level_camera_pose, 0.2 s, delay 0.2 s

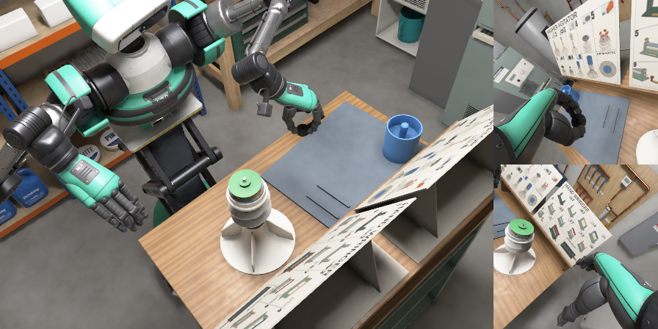R -341 689 454, -1 100 0, 86 0 -51, 96, tips 15 -12 123, 21 106 124, 4 106 125, -13 107 122, -28 104 102. L 41 783 702, 0 100 1, -100 0 -7, 21, tips 16 -28 124, 23 -64 125, 6 -65 125, -10 -42 56, -22 -42 51. Base. Camera 1964, -10 79 61, 99 12 0
R415672364499600500586500449096t500500500i500500500m500500500r500500500l500500500 L510696425500600501400500493021t500500500i500500500m500500500r500500500l500500500 B500500500

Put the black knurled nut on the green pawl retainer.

R415672364500600500586500449096 L492690409500600501401500489007t501488497i499504499m500507498
